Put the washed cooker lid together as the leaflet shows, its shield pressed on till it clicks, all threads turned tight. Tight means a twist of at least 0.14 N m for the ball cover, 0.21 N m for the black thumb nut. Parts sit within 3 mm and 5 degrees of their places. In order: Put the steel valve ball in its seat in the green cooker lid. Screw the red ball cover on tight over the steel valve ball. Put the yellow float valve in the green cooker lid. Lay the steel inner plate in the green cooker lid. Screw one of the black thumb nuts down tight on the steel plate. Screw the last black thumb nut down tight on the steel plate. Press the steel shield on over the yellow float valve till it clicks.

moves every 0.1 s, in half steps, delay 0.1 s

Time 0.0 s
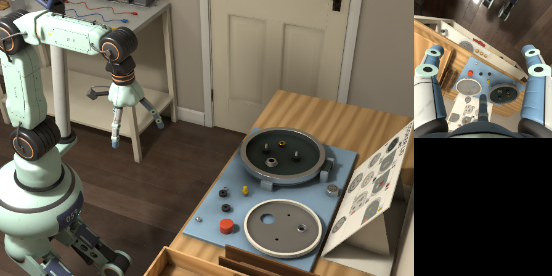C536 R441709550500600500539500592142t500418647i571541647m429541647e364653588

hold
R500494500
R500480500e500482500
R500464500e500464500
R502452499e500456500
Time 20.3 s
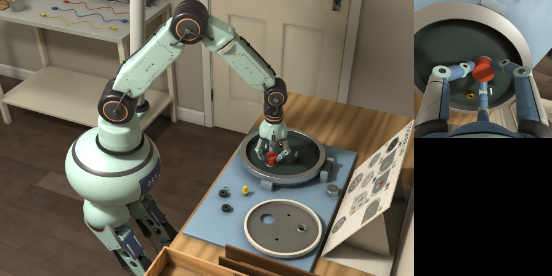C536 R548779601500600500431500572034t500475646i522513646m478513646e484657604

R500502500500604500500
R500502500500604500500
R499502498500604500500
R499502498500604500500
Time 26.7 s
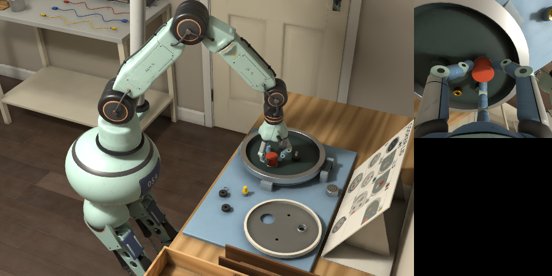C536 R547779601499600500403500526038t500472646i523514646m477513647e485658604

Rt500504499i496497498m505497498
R500500500502506499500t500513496i486492494m516491493
R500500500500526500500t500521492i477487487m525486487
R500500500500552500500t500519492
R500500500500578500500t500514494i482490491m518489491
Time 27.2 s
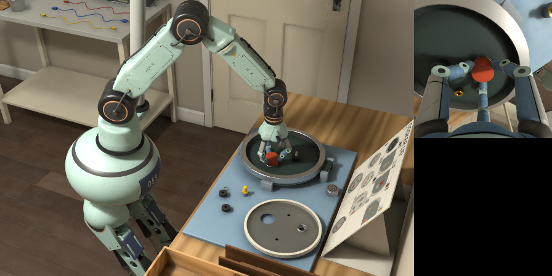C536 R547780601500600500408500539034t500474646i522512646m478513646e484658604

R500500500500596500500
R500500500500602500500t500515494i481490490m519488490
R500500500500604500500t500517493i478489489m521486488
R499500498498604501500t500519491i475487486m524485486
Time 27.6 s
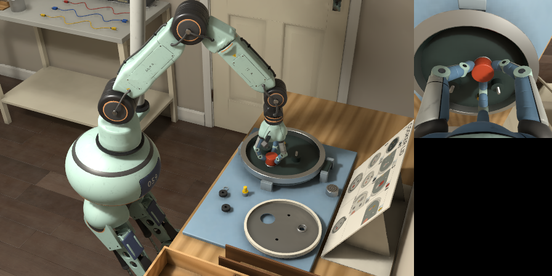C536 R547780601500600500456500590034t500474646i522512646m478513646e484658604

R499500498498602501500t500520491i474486486m525484485
R500500500500602500500
R500500500500604500500
R499500498500604500500
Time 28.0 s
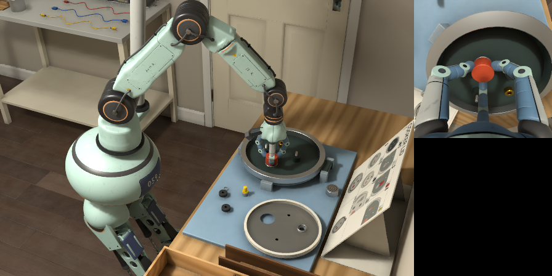C536 R547780601500600500531500595034t500475646i522512646m478513646e485658604

R499500498500604500500
R500500500500604500500
R500500500500604500500
R499500498500602500500
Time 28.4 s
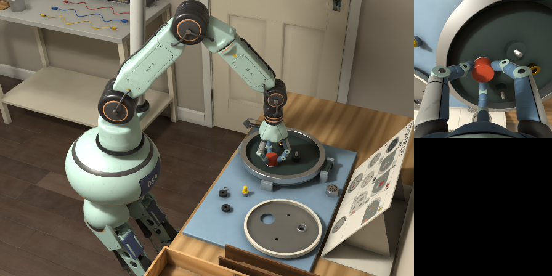C536 R548780601500600500589500546034t500475646i522512646m478513646e485658604

R499500498500602500500
R500500500500604500500
R500500500500604500500
R500500500500604500500
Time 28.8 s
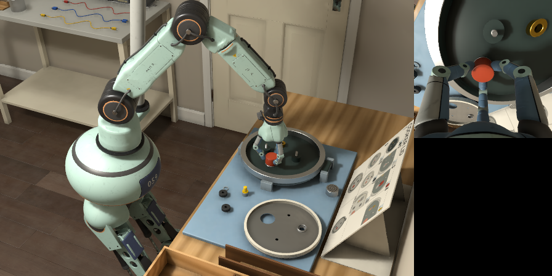C536 R548780601500600500596500471034t500475646i522512646m478513646e485658604

R500500500500606500500
R500500500500606500500i474487486
R500500500500604500500
R500500500500604500500
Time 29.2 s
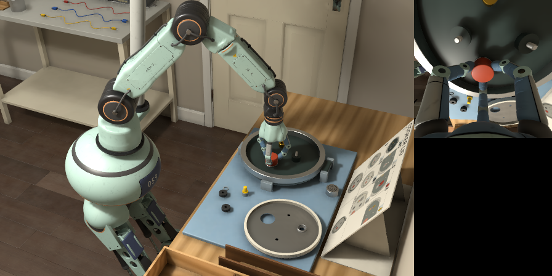C536 R548780601500600500548500412034t500475646i522513646m478513646e485658604

R500500500500604500500
R500500500500604500500
R500500500500604500500
R500500500500604500500
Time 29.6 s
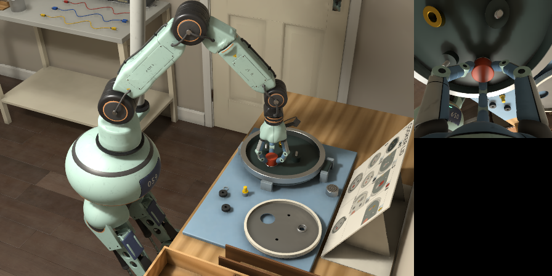C536 R548780601500600500472500404034t500475646i521513646m478513646e485658604

R500500500500604500500
R500500500500604500500
R500500500500598500500
R500500500500582500500
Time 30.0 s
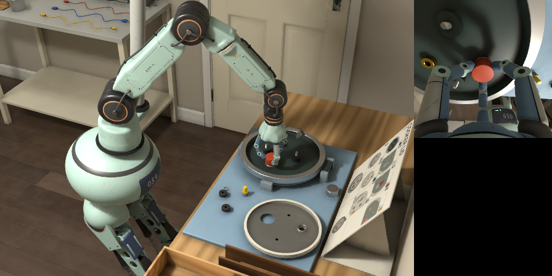C536 R547780601500600500413500451034t500475646i521513646m478513646e485658604

R500500500500556500500t500515494i480490491m520488490
R500500500500522500500t500505498i493496497m507496497
R500500500500490500500t500499500i501500500m499500500
R500500500500452500500t500497500i503502500m497501500
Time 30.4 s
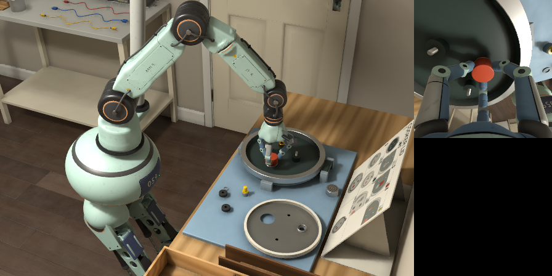C536 R547780601500600500402500481036t500474646i522513646m477513646e485658604

R500500500500422500500t500497500m497502500
R500500500500408500500i502501500
R500500500500404500500
R500500500500406500500i502501500m499501500
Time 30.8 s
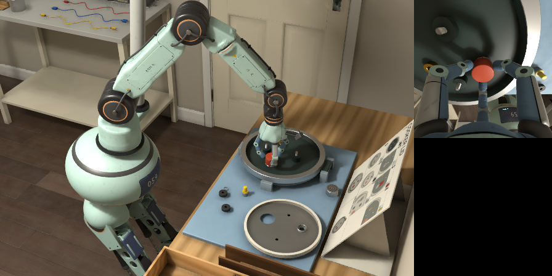C536 R547780601500600500429500430042t500471646i525515646m474515646e485658604

R500500500500408500500t500499500m499501500
R500500500500406500500
R500500500500406500500t500498500i501500500
R500500500500416500500
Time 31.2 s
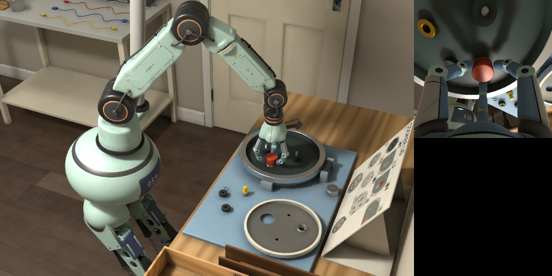C536 R547780601500600500491500400045t500470646i526516646m473516646e485658604

R500500500502428499500t500504500i497498500m504497500
R500500500502448499500t500504500
R500500500500468500500
R500500500500484500500t500504500i497498500m504498500
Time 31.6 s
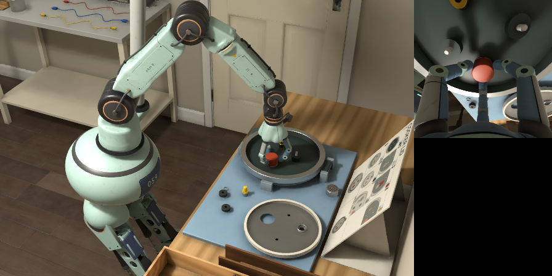C536 R547780601500600500537500407039t500472646i524514646m476513647e485658604

R500500500500494500500t500499500i497498500m501500500
Rt500506498i492495497m510495496
Rt500514494i482489491m520489490
R500500500500502500500t500515494
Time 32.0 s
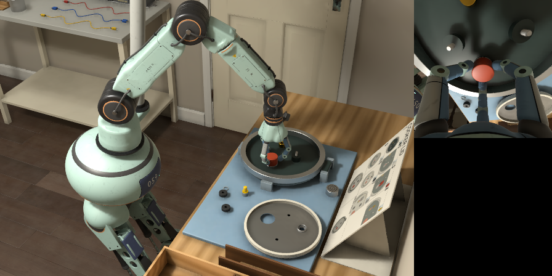C536 R547780601500600500542500409037t500473646i523514646m477512646e485658604

R500500500500514500500
R500500500500526500500
R500498500500534500500
R500498500500536500500i482491492
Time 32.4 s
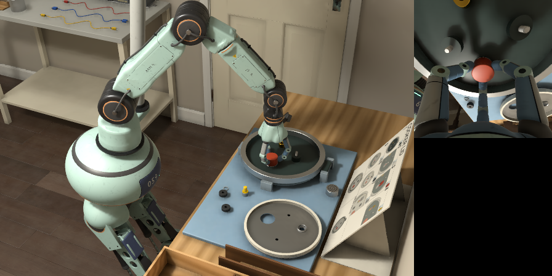C536 R547780601500600500529500404035t500474646i523512646m478512646e485658604

R500500500500540500500
R500500500500544500500
R500500500500546500500
R500500500500544500500
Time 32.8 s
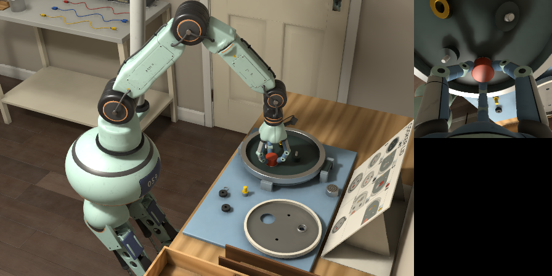C536 R547780601500600500498500400035t500474646i523513646m478512646e485658604

R500498500500544500500
R500500500500544500500
R500500500500544500500
R500498500500544500500
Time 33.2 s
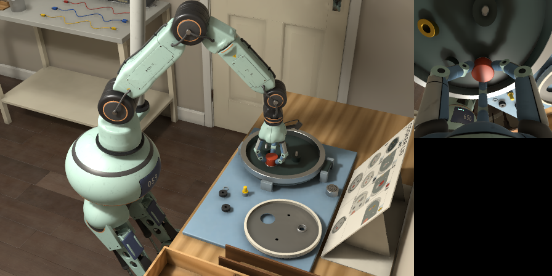C536 R547780601500600500465500406035t500474646i523513646m478512646e485658604

R500500500498546501500m517489492
R502500499498546501500t500515494i479491490m519487490
R502498499500544500500t500518493i476490488m521485488
R502498499500542500500t500520492i473489486m523483486
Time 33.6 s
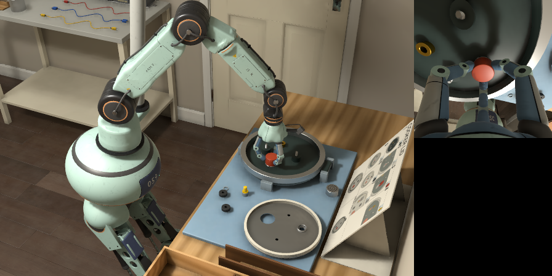C536 R547780601500600500436500423035t500474646i523512646m479513646e485658604

R502500499500534500500
R502498499500522500500m522482486
R500500500500492500500
R500500500500484500500
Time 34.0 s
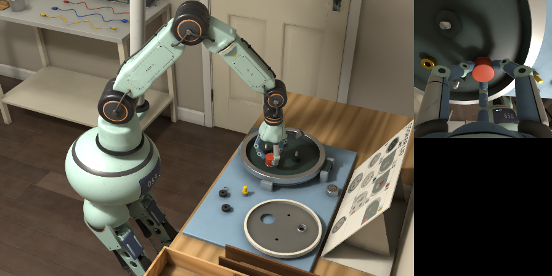C536 R547780601500600500423500437034t500475646i523512646m480513646e485658604

hold
hold
hold
R500500500500512500500
R500500500500520500500
